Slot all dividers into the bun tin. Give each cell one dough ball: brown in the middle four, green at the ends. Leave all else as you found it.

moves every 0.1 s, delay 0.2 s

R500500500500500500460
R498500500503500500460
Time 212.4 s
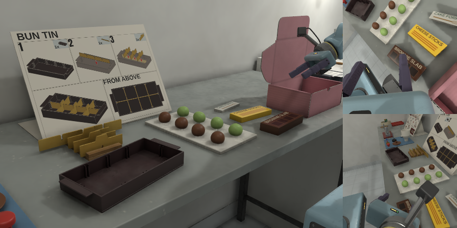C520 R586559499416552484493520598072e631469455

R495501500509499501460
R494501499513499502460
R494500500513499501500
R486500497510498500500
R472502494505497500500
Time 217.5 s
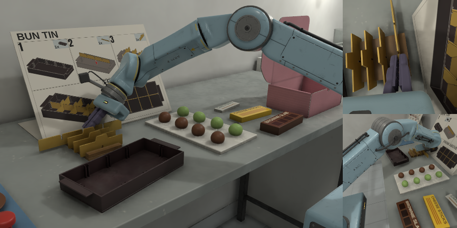C520 R445587459443565450434500575003e546523459

hold
hold
R500498500
R500495500499500500500
R500487500
R501480500
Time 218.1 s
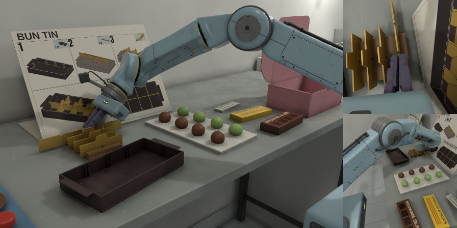C520 R445587459443565450434500575002e546523459

R502475497
R505475493
R512479484500498500500
R519485475500497500500
R526491466500496500500
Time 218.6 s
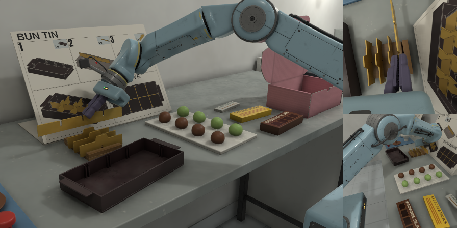C520 R446577457443564449434500575002e548517457

R532495459500495500500
R535498455500494500500
R535501455500494500500e520474493
R533504457500494500500
R532506458500494499500
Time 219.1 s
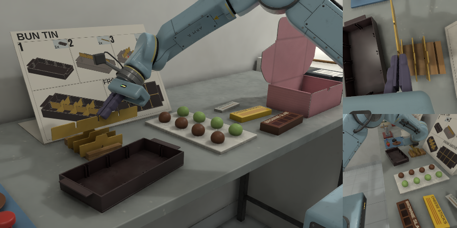C520 R461572438446564445428500570002e559499451

R526507466500496499500
R520509475500497500500
R512509485
R505506493
R502503498
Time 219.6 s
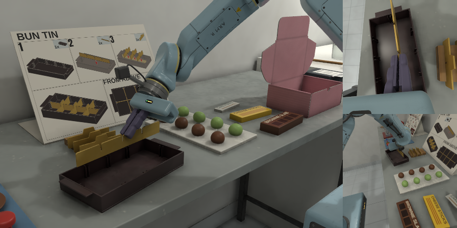C520 R476575419451564441423499563002e565491448

hold
hold
R500500500500499500500
hold
hold
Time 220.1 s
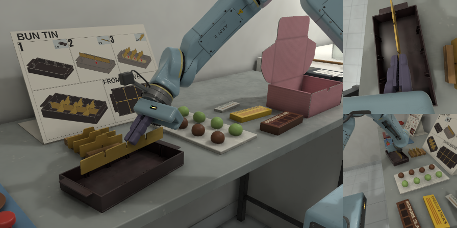C520 R478577417452564441422500563002e565491448

hold
R499502499500501499500
R499503497501501498500
R499504496502501498500
R500504496502500499500
R500504497502500499500
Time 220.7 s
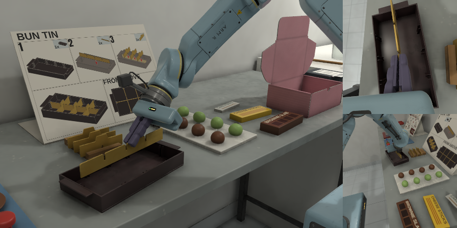C520 R477578416453566441422500563002e565491448

R500505499
R500505500
R500505500
R498503498
R498502497499500500500
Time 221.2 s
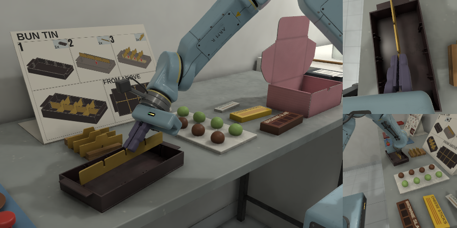C520 R477581415453568443423500563002e563492446

R499503499498500501500
R500505499
R500506500498500501500
R500505500498500502500
R500505500498500502500
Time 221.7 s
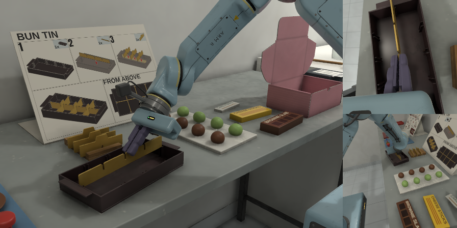C520 R477583414453566441423501563002e562494449

R500505500
R500506500
R500506500
R500506500
R500506500
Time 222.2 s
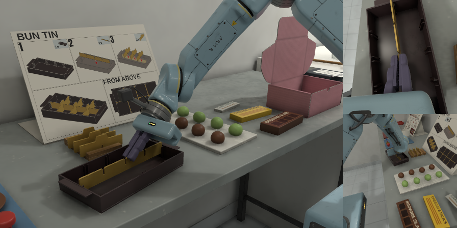C520 R477586414451564440423500563002e561496451

R500505500
R500505500
hold
R500502500
hold
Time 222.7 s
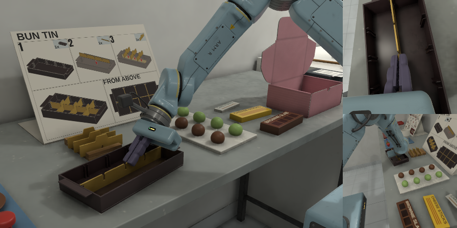C520 R477588414452564440423500563002e560498452

hold
R500500500500500500500
hold
hold
hold
R500500500500500500510
R500500500500500500506
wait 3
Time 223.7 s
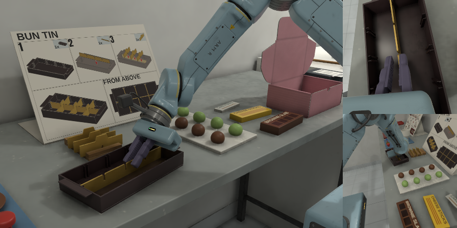C520 R477588414452564440423500563012e560498452

R500499501
R499495501
R498488503
R496482505500501501500
R491478512499502501500
R485477521498503501500
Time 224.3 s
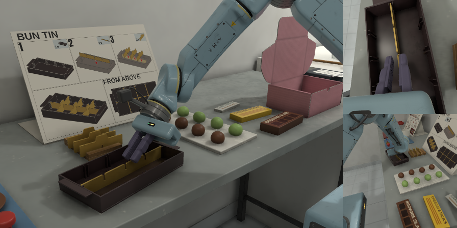C520 R476585415451564441423500563012e561497451

R477480531498505502500
R472486537498507502509
R470493539497507502500
R472497537498506503500
R477501531498505502500
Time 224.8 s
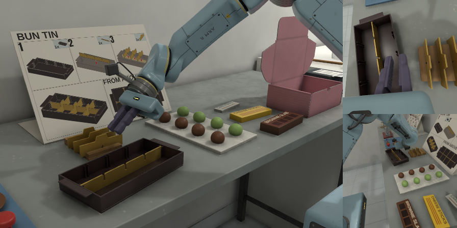C520 R465575430444560443429500570016e562496452

R483504524499504502500
R490505513
R496504506500501501500
hold
hold
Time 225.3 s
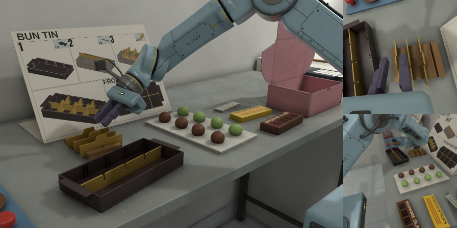C520 R456576443439557445433500574021e557505457

R500500500
hold
R500501499500501500493
R500504496
R500507493
R500511491
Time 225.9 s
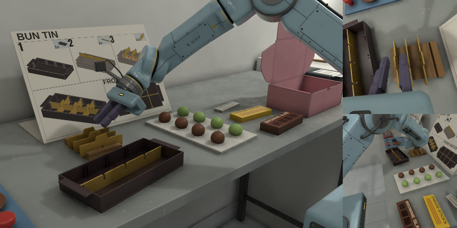C520 R456577443438557446434500575016e557505457

R500513492
R501513494
R501511498
R502507499
R501504499
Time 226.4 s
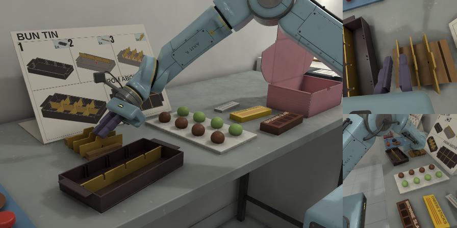C520 R456583439438557446434500575014e555508458

hold
hold
R500500500499500500486
hold
hold
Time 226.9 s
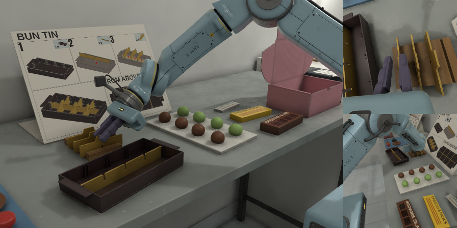C520 R456584439438557446434500575014e555508458

hold
hold
hold
hold
hold
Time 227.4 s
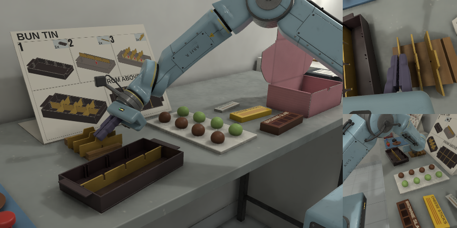C520 R456584439438557446434500575002e555508458

R500498500
R500495500501500500500
R500488500
R500480500
R500476499500501500500
R500475497500503500500
R501480494501507499500
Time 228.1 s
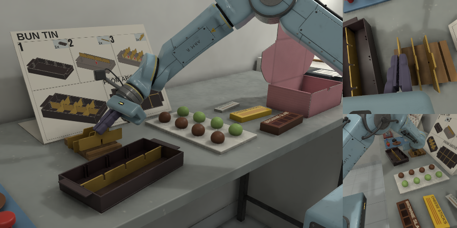C520 R456579439438557446434500575002e556505456

R502486491501511499500
R502492487501514499500
R502496485501517498500
R502497483502519498500
R503498484502519498500e508489494
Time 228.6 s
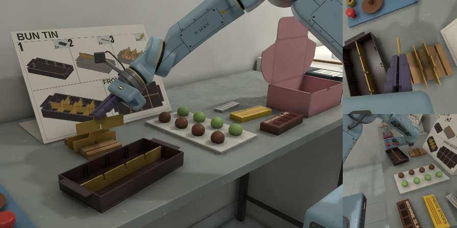C520 R457570435431559457447500585002e561496449

R503499488501515499500e506494500
R503500492500510499500e503495492
R502501492500508499500e500493477
R502500492500508499500
R502500493500509500500
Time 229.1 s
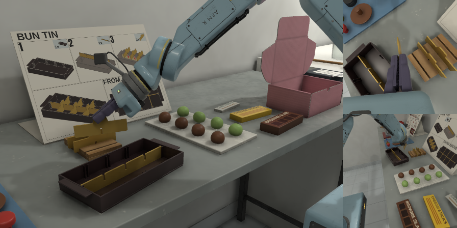C520 R458569427424562480475500597002e564489441

R502499492500511500500
R501499490500512500500
R502499491500513500500
R503499490500514500500
R503500489501514500500
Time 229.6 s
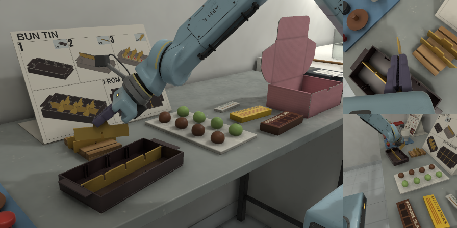C520 R459569422422562495493500600002e563486417

R503501488501514500500
R503501487500516501500
R503501487500517501500
R503502485501518501500
R504502485501519502500
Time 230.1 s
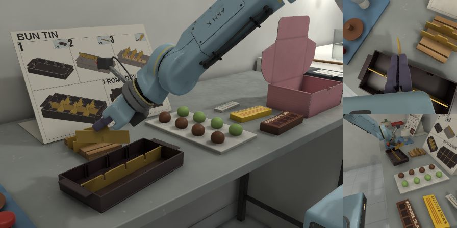C520 R461569417423562514518500598002e564488395

R505502482502520503500
R505503483502520503500
R504505485502517502500
R504507489502514502500
R502508493502510502500
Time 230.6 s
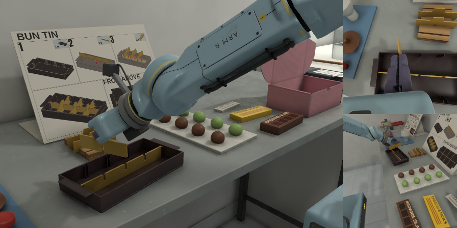C520 R464570408430559540550500587002e567500365

R501508495501506501500
R500506498
hold
hold
hold
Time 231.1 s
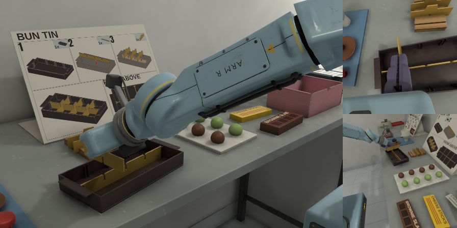C520 R465574404436557552563500578002e567508356

R500501500499500499500
R500503498498500497500e497491511
R500505497497500496500e495489516
R500506497496500496500e495490516
R500505497496500496500e495491516
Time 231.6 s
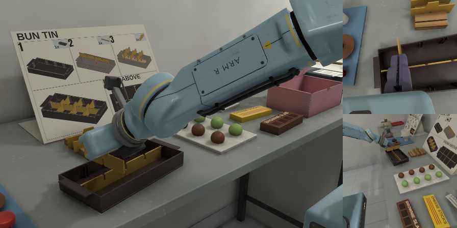C520 R465575403438559551563499578002e567507358

R500505498e496495510
R500506499
R500506499
R499504501
R498501502
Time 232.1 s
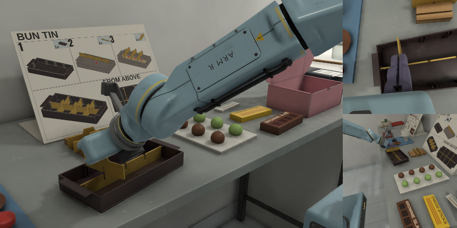C520 R465578402440564548563500578002e565504364

R498502502501499501500e498501501
R500504500502499502500e500506494
R501505500503500504500e502511486
R501505499504501504500
R501504498503500504500
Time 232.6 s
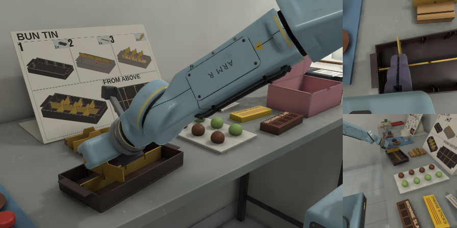C520 R465580403439562549562500578002e564505363

R501504499503500503500
R501504499
R501506500
R500506500
R500506500
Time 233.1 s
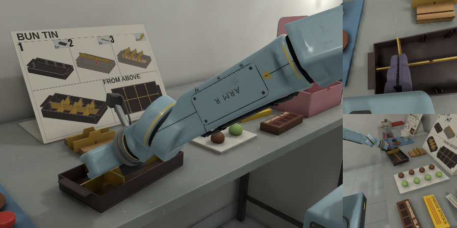C520 R465582402436556552563499578002e565512355

R500505500e498502501
R500505500e498501501
R500505500e499502500
Re499502499
hold
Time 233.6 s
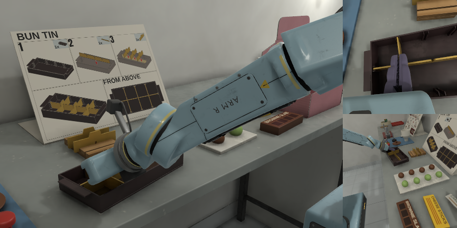C520 R465585402436556552563499578002e564514355

hold
hold
R500500500
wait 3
R500500500500500500510
R500500500500500500506
hold
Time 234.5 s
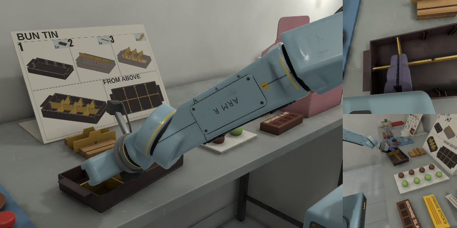C520 R465586402436556552563499578002e564514355

hold
hold
R500498500
R500493500499499501500
R501486502e504485509
R500481505499497500500e504480514
